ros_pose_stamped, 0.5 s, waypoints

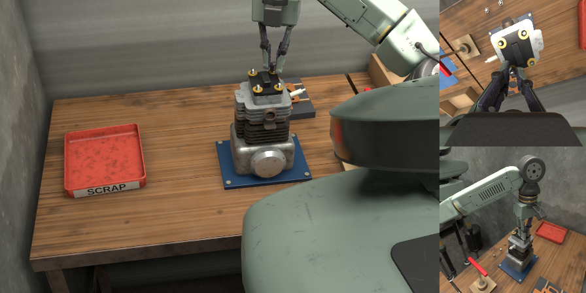R 742 -49 248, 1 0 -100, 49 87 0, 13. Base. Camera -133 288 846, 73 -19 -66, -26 -97 -2
pose: {position: {x: 0.7422, y: -0.0491, z: 0.2477}, orientation: {x: 0.252, y: 0.968, z: 0.000, w: 0.003}}
gripper: {position: 0.0132}
base: {forward: 0.0000, left: 0.0000, turn_left: 0.000}

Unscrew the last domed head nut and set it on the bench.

pose: {position: {x: 0.7408, y: -0.0514, z: 0.2498}, orientation: {x: -0.293, y: 0.956, z: -0.003, w: 0.001}}
gripper: {position: 0.0073}
base: {forward: -0.0001, left: 0.0000, turn_left: 0.000}
